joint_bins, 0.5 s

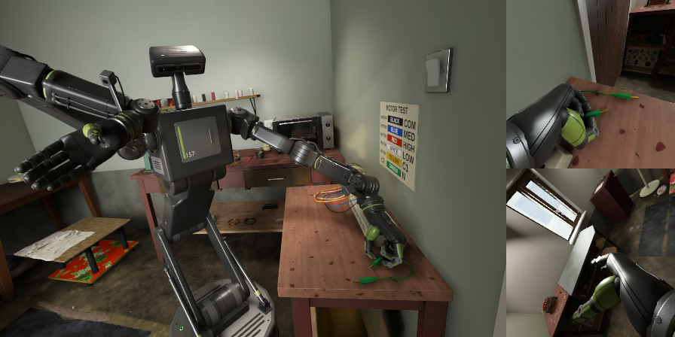R joints -21 133 29 139 -119 110 47, 409 -402 402, 89 -44 -14, -46 -84 -28, 96, tips 15 -12 123, 21 106 124, 4 106 125, -13 107 122, -28 104 102. L joints 57 23 -58 47 78 -40 10, 673 147 -4, -4 -46 -89, -100 9 0, 2, tips 17 -33 105, 18 -58 107, 7 -43 69, -10 -41 61, -22 -40 55. Torso joints 401. Base. Camera 908 -408 449, -76 59 -27, 64 76 -13

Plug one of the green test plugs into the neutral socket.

128 128 128 128 128 128 128 255 128 128 128 128 128 128 128 128 128 128 128 128 128 128 128 125 128 134 126 138 129 119 2 128 129 129 128 128 128 128 128 129 128 128 129 128 128 129 128 128 128 128
